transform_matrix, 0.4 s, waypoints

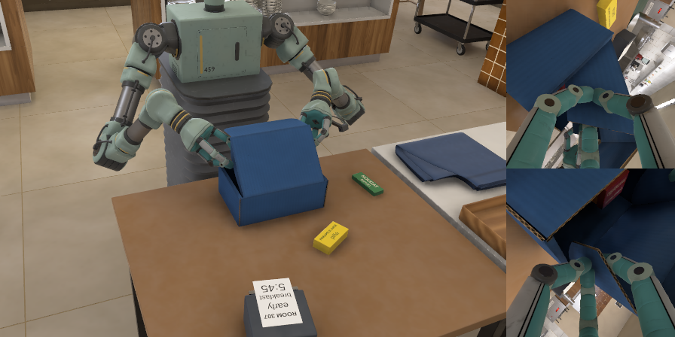R 532 -123 127, 69 58 -44, 31 32 90, 4, tips 0 -8 146, 13 7 148, -8 0 146. L 532 104 129, 70 -56 -44, 71 51 48, 3, tips 0 9 146, 7 1 145, -10 -7 148. Base. Camera 1517 -486 815, -76 33 -56, 37 93 4
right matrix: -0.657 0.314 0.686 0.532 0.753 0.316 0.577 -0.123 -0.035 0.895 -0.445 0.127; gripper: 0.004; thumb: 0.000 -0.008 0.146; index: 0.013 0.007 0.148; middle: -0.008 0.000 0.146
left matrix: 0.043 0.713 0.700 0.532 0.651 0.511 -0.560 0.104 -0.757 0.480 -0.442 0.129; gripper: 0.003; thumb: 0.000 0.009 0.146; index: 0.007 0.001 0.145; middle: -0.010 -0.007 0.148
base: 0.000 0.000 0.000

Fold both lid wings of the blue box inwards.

right matrix: -0.669 0.303 0.678 0.536 0.742 0.326 0.587 -0.122 -0.043 0.896 -0.443 0.123; gripper: 0.000; thumb: 0.000 0.000 0.142; index: -0.001 0.000 0.140; middle: 0.005 -0.002 0.140
left matrix: 0.057 0.720 0.692 0.534 0.656 0.495 -0.569 0.101 -0.752 0.487 -0.444 0.124; gripper: 0.000; thumb: 0.000 0.002 0.142; index: -0.004 0.002 0.140; middle: 0.005 0.003 0.139
